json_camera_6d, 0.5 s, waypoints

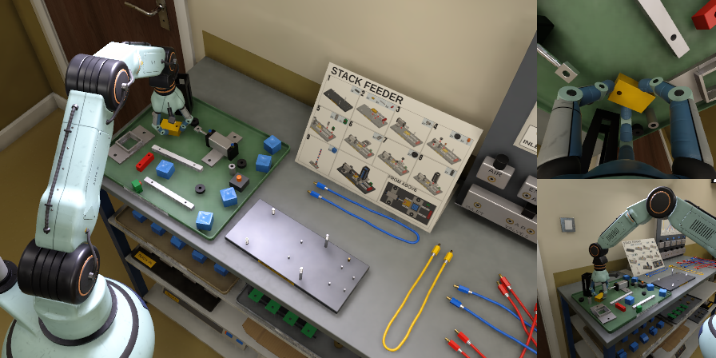R -283 -159 1595, 0 60 80, -96 -21 16, 39, tips 0 -27 146, 25 13 146, -24 13 146. Base. Camera 2104, -1 -60 -80
{"arm": {"position": [-0.283, -0.159, 1.595], "rotation": [-0.265, 0.774, -0.575, -0.964, -0.210, 0.162], "gripper": 0.039, "thumb": [0.000, -0.027, 0.146], "index": [0.025, 0.013, 0.146], "middle": [-0.024, 0.013, 0.146]}, "base": [0.000, 0.000, 0.000]}

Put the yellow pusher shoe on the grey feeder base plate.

{"arm": {"position": [-0.283, -0.199, 1.542], "rotation": [-0.400, 0.736, -0.546, -0.916, -0.318, 0.243], "gripper": 0.024, "thumb": [0.000, -0.016, 0.142], "index": [0.009, 0.006, 0.139], "middle": [-0.009, 0.005, 0.139]}, "base": [0.000, 0.000, 0.000]}
